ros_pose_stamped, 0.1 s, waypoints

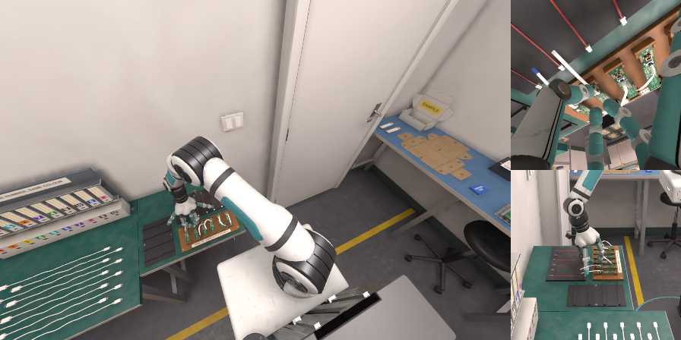R 484 300 855, -35 -1 -94, -94 -1 35, 20, tips 0 -18 146, 113 -37 129, 10 14 147, -11 15 147, -113 -36 129. Base. Camera 13 158 1731, 58 -26 -77, -40 -92 0
pose: {position: {x: 0.4837, y: 0.3001, z: 0.8553}, orientation: {x: 0.700, y: -0.692, z: -0.123, w: 0.125}}
gripper: {position: 0.0198}
thumb: {thumb_x: 0.0000, thumb_y: -0.0181, thumb_z: 0.1464}
index: {index_x: 0.1133, index_y: -0.0368, index_z: 0.1288}
middle: {middle_x: 0.0105, middle_y: 0.0141, middle_z: 0.1468}
ring: {ring_x: -0.0107, ring_y: 0.0145, ring_z: 0.1468}
little: {little_x: -0.1125, little_y: -0.0365, little_z: 0.1294}
base: {forward: 0.0000, left: 0.0000, turn_left: 0.000}

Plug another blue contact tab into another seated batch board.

pose: {position: {x: 0.4784, y: 0.3001, z: 0.8555}, orientation: {x: 0.695, y: -0.690, z: -0.142, w: 0.146}}
gripper: {position: 0.0195}
thumb: {thumb_x: 0.0000, thumb_y: -0.0182, thumb_z: 0.1464}
index: {index_x: 0.1127, index_y: -0.0365, index_z: 0.1289}
middle: {middle_x: 0.0102, middle_y: 0.0137, middle_z: 0.1465}
ring: {ring_x: -0.0107, ring_y: 0.0144, ring_z: 0.1468}
little: {little_x: -0.1128, little_y: -0.0364, little_z: 0.1292}
base: {forward: -0.0001, left: -0.0006, turn_left: 0.000}
